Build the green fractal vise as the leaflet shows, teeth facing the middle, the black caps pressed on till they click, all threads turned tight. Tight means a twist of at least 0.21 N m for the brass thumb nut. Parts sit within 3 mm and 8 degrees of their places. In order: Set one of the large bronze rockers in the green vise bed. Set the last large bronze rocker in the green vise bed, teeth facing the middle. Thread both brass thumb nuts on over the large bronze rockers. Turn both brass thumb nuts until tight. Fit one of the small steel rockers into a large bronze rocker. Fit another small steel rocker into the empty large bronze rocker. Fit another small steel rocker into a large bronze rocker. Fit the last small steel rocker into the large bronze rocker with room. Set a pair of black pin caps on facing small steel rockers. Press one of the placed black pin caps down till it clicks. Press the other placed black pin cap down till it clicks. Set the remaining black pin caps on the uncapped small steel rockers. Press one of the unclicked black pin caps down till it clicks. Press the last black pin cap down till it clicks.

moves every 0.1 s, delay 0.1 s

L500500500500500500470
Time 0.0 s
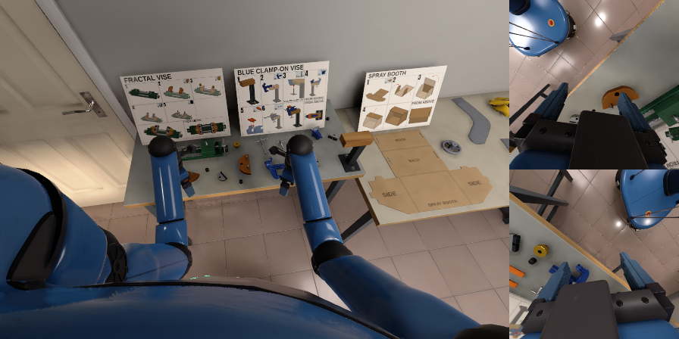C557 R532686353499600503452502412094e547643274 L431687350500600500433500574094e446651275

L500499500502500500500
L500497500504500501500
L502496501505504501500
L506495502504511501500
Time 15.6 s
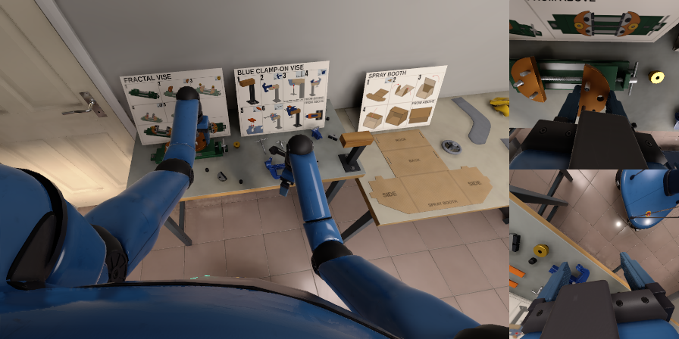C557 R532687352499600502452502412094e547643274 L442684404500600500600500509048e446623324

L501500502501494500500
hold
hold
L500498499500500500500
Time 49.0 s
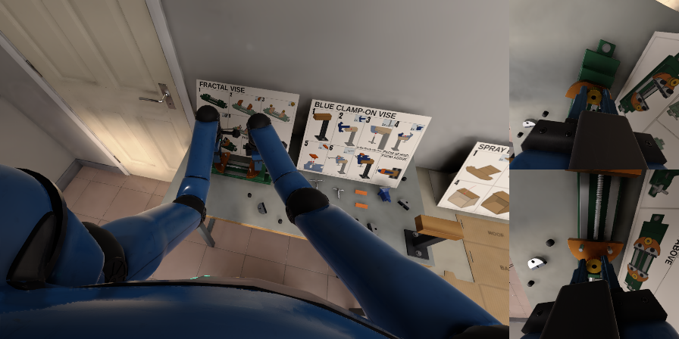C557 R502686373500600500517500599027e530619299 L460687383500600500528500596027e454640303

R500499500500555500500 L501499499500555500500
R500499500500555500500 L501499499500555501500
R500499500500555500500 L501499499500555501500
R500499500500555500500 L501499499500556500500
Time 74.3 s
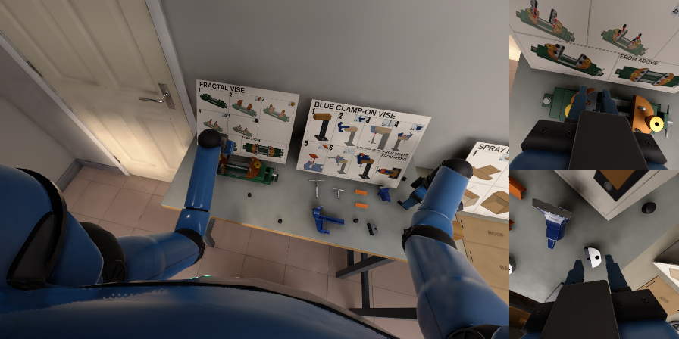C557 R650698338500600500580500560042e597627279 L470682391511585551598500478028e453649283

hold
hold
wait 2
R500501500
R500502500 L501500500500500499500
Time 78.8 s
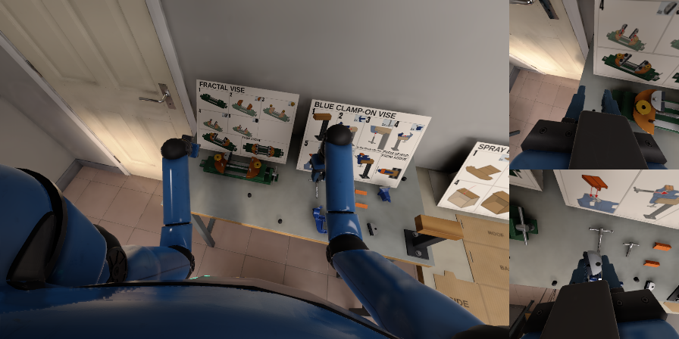C557 R552680356500600500599500511029e552640279 L435674389492574566597522487033e448652273

R438499513500509500500
R438499513500509500500
R437499512500509501500
R437499512501509501500
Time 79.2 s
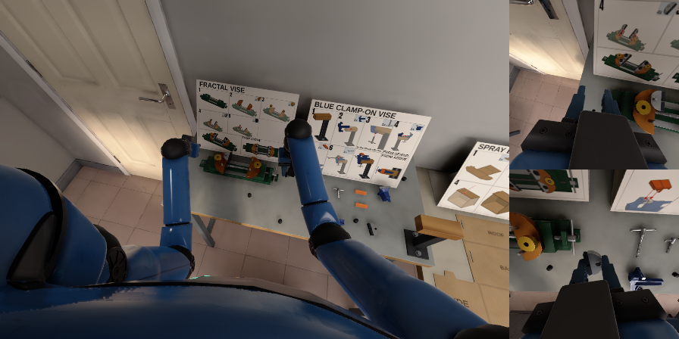C557 R524680362501600500600499497029e540634286 L435674389492574566597522487033e448652273

R440499511501509501500
R445500511500509500500
R455503509500508500500
R469508506501506501500
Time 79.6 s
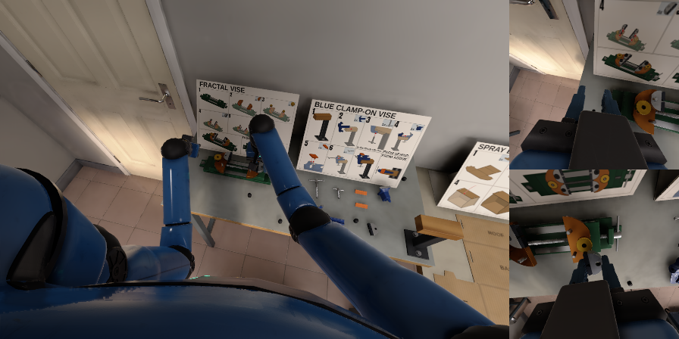C557 R498680366501600499599499484029e528624294 L435674389492574566597522487033e448652273

R484510504501504501500
R494507502
R499503500500501500500
hold
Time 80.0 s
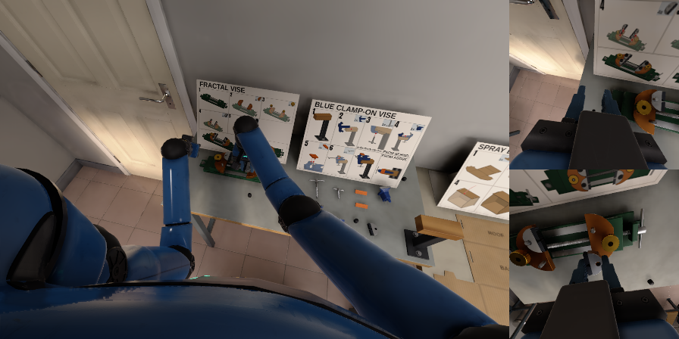C557 R492684367500600500598500478029e525621295 L435674389492574566597522487033e448652273

hold
hold
R500500500
hold
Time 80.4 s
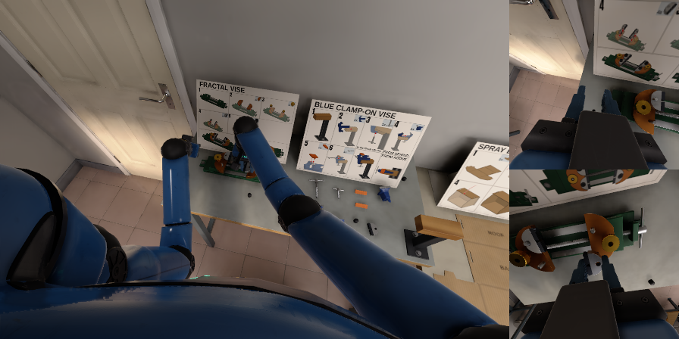C557 R492684368500600500598500478029e525621295 L435674389492574566597522487033e448652273

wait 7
L500500499
hold
hold
hold
hold
R501500501500501501500
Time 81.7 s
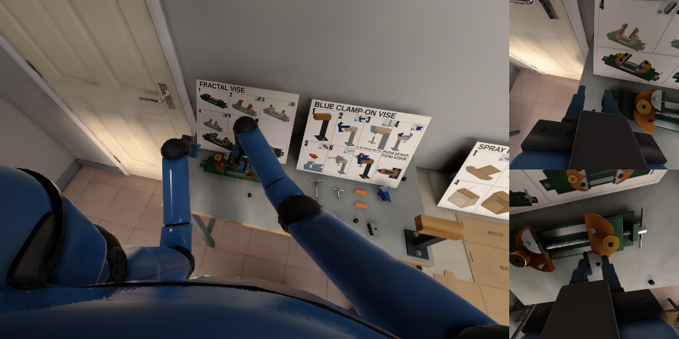C557 R492684368500600500598500478029e525621295 L435674388492574566597522487033e448652273

R501502501
R500504500
R500507500
R500509500
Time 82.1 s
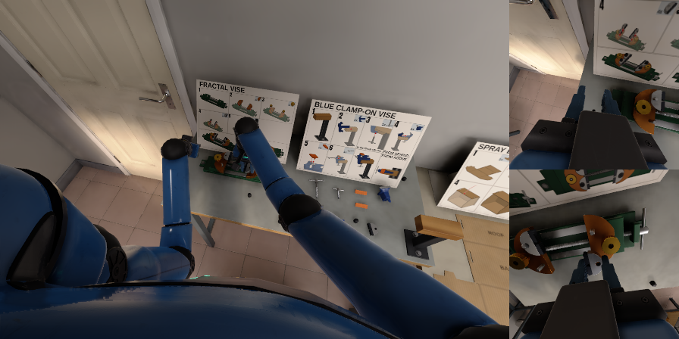C557 R492686368499600500597501477029e525621296 L435674388492574566597522487033e447652273

R500509499
R500507499
R500505499
R500502499
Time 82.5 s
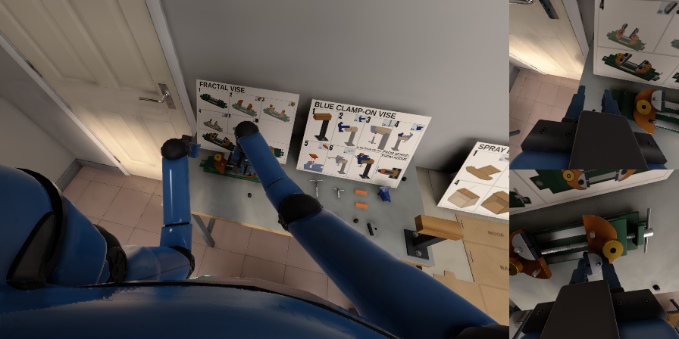C557 R492690368499600500597501477029e525620296 L435674388492574566597522487033e448652273

hold
hold
R500500500500500500510
R500500500500500500505
hold
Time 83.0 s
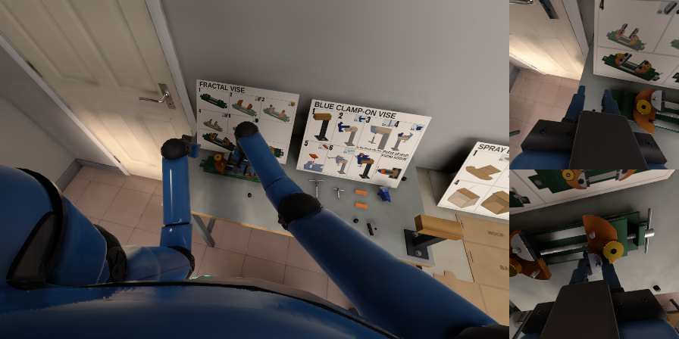C557 R492690368499600500597501477029e525620296 L435674388492574566597522487033e448652273

hold
R500499500
R500496499
R500491499
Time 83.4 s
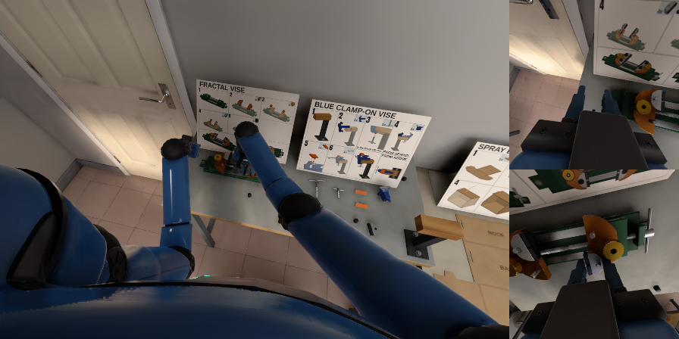C557 R492690368499600500597501477034e525620296 L435674388492574566597522487033e448652273

R500479499
R500469500
R502469499501500500500
R505474497501500499500
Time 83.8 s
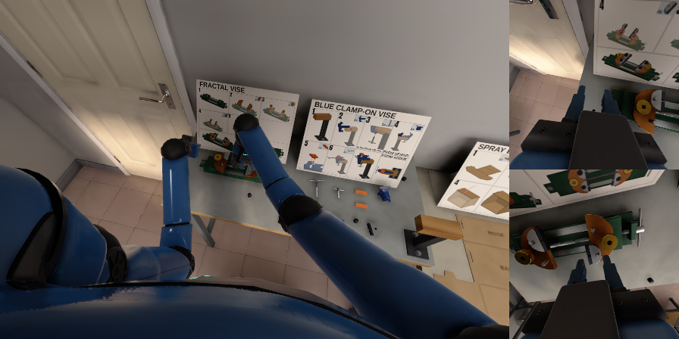C557 R492678368499600501597501477034e526622295 L435674388492574566597522487033e448652273

R515484493503500499500
R528493488505500499500
R543500481506500498500
R554501476506501498500
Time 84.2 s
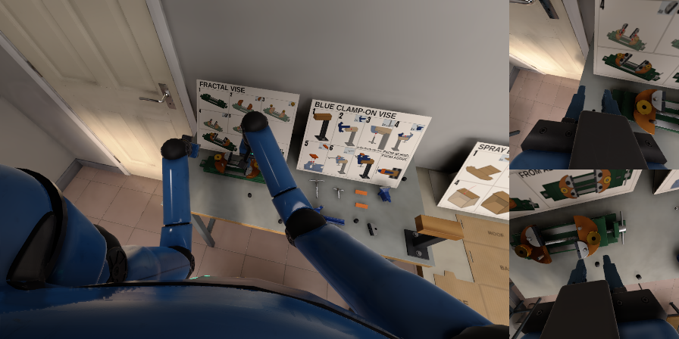C557 R504674362501600508597501477034e533633285 L435674388493574566597522487033e448652272

R560501473507501498500
R563501473507500497500
R563501472506500497500
R563501472507501498500
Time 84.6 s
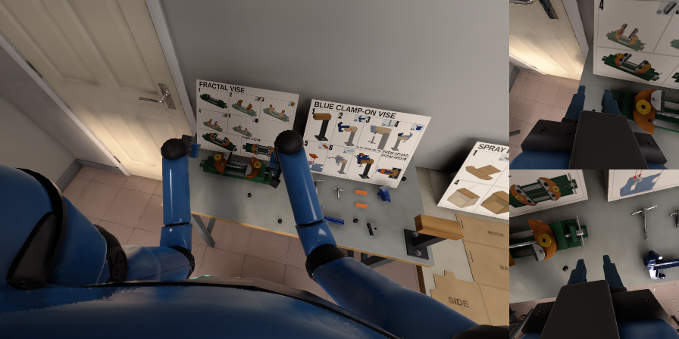C557 R531674351504598518597500477034e546646268 L435674388493574566597522487033e447652273

R563501473507501498500
R564501473507500497500
R564501472507500497500
R563501472507501498500
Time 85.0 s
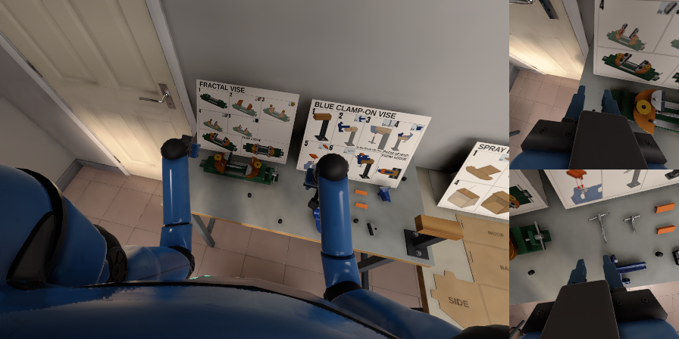C557 R559674338507595529597501476034e555652249 L435674388493574566597522487033e447652273

R563501472507501498500
R563501473507501497500
R563504473507500497500
R562510473507500498500
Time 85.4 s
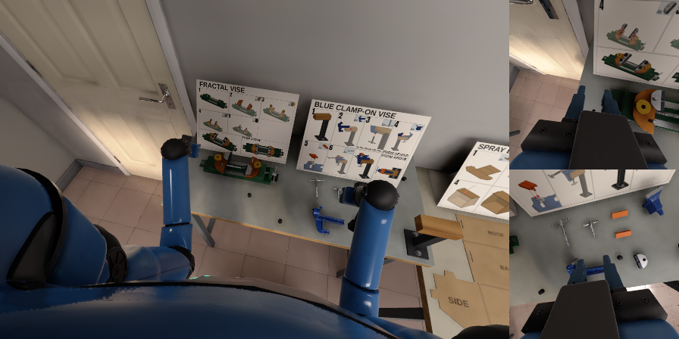C557 R586675326509591539597501476034e555653235 L435674388493574566597522487033e448652273

R558523475507501498500
R550535479507501497500
R536541484506501497500
R522540490504501498500
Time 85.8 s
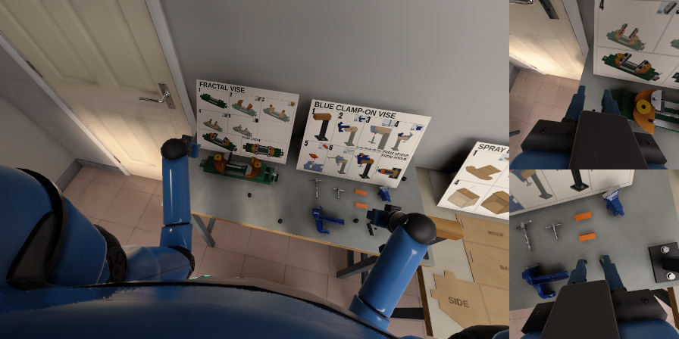C557 R608688317512587549597501475034e551653228 L435674388492574566597522487033e447652273

R511529495
R504516499
hold
hold
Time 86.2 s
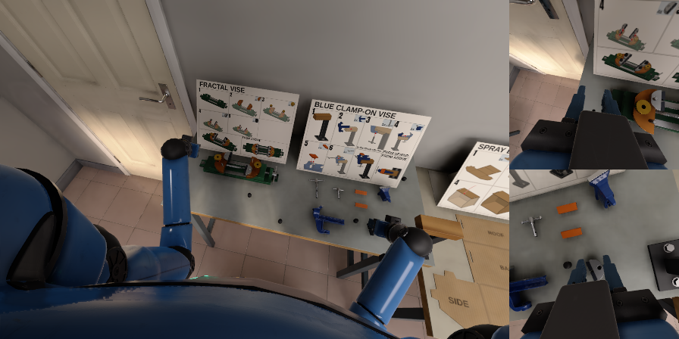C557 R610696316513586550597500475034e550653227 L435674388492574566597522487033e448652273

R500500499
hold
hold
hold
R500500501501500500514
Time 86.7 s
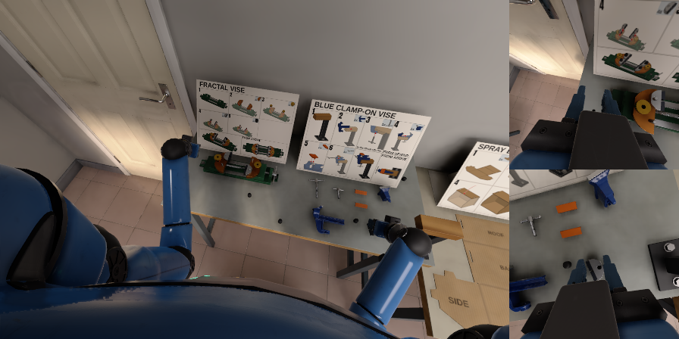C557 R610696316513586550597500475034e550653227 L435674388492574566597522487033e448652273

R500499500
hold
hold
R500500500
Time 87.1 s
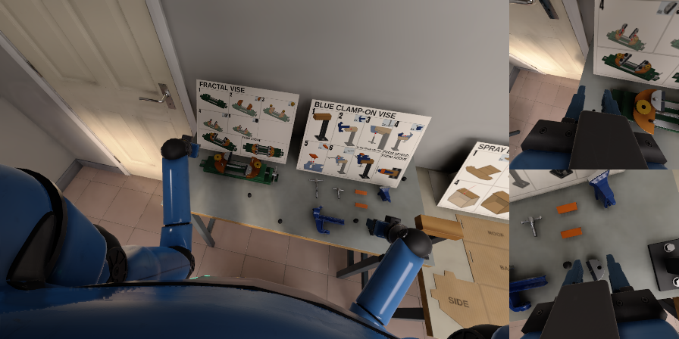C557 R610696316513585550597500475048e550653227 L435674388492574566597522487033e448652273

R500501500
R500505501
R501509502
R501510503
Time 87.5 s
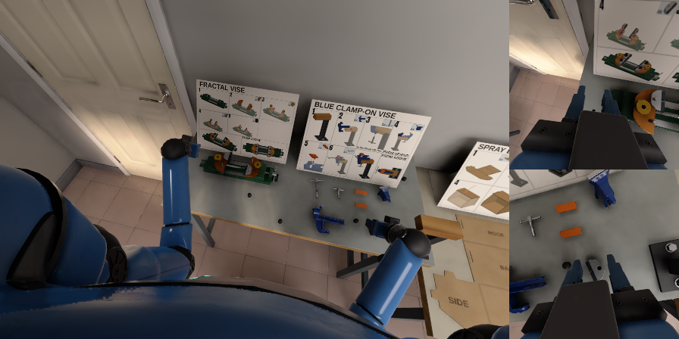C557 R611698316513585550597500475048e550653227 L435674388492574566597522487033e448652273

R501510503
R500508502
R500504501
hold
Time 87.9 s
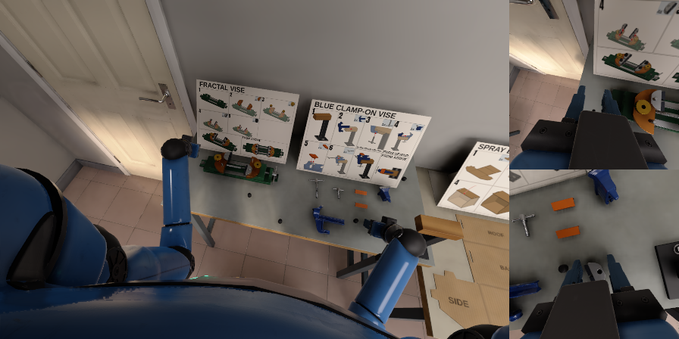C557 R611702317513585550597500475048e551653228 L435674388492574566597522487033e447652273

hold
hold
R500500499500500500460
R500500499500500500460
R500500500500500500460
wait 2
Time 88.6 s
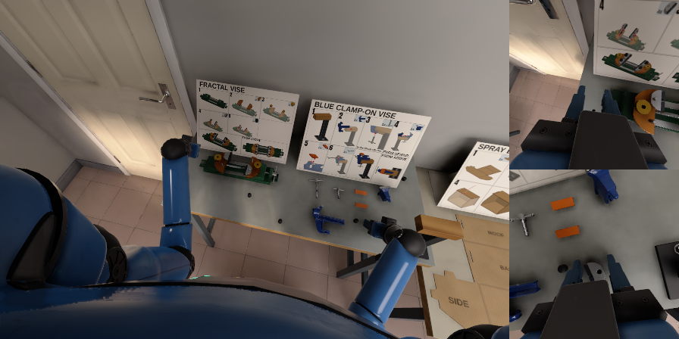C557 R611702317513585550597500475035e551653228 L435674388492574566597522487033e448652273

R500499500500500500465
hold
hold
R500497500
R500494500
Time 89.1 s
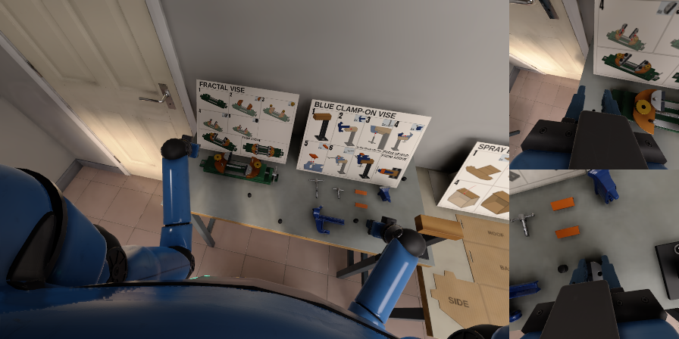C557 R611701317513585550597500475028e551653228 L435674388492574566597522487033e447652273

R500483499
R499468499
R496459496
R490456491
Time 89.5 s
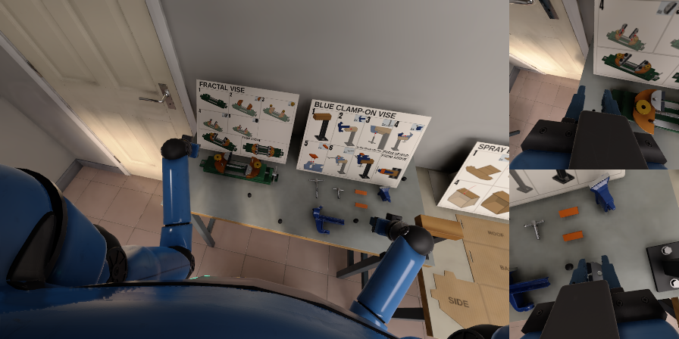C557 R610689316513585550597500475028e550653228 L435674388492574566597522487033e447652273

R479464490
R466478494
R454489505
R448495521
